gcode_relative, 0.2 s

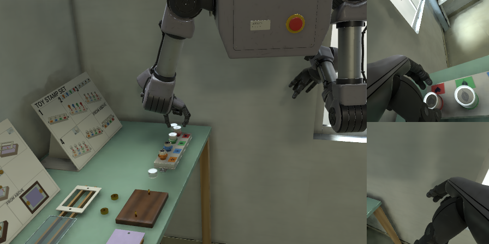R 362 -179 233, 10 57 -81, 98 -19 -1, 96, tips 15 -12 123, 26 105 124, 5 106 125, -16 106 122, -40 102 103. L 431 284 83, 0 0 -100, -14 99 0, 48, tips 16 -15 124, 23 -77 126, 5 -78 125, -12 -42 60, -27 -38 55. Base. Camera -1129 215 759, 92 2 -39, 1 -100 -4

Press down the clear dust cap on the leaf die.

T2 G91 G1 X-20.4 Y5.1 Z6.8 A0.2 B-0.1 C12.2 S51.2
T2 M100 (ring) 0.2 1.0 4.4
T2 M100 (little) -0.3 0.1 1.7
